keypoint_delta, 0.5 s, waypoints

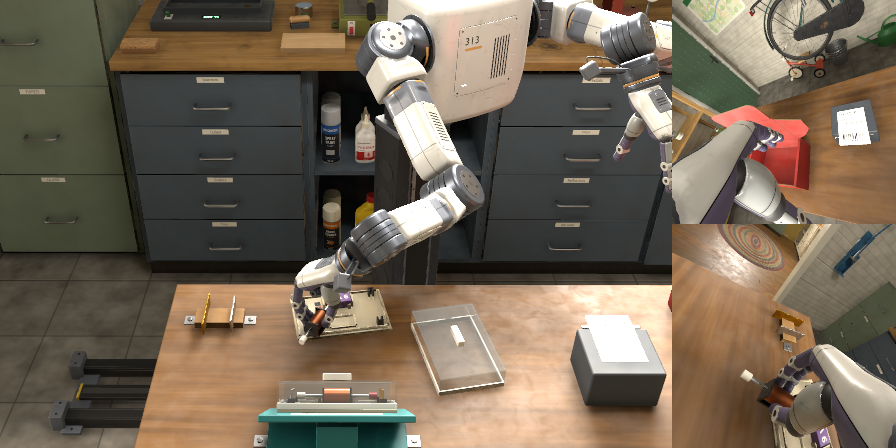R -35 947 1068, -1 100 -1, -91 0 42, 19, tips 15 30 124, 24 64 125, 7 64 125, -10 42 56, -22 42 51. L 526 706 1175, 0 100 0, -51 0 86, 96, tips 15 12 123, 21 -106 124, 4 -106 125, -13 -107 122, -28 -104 102. Base. Camera 1009, 0 57 82, 100 0 0

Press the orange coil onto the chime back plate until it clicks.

R534501540475500497524501507t501513496i499493498m500493498r500500500l500500500 L500500500
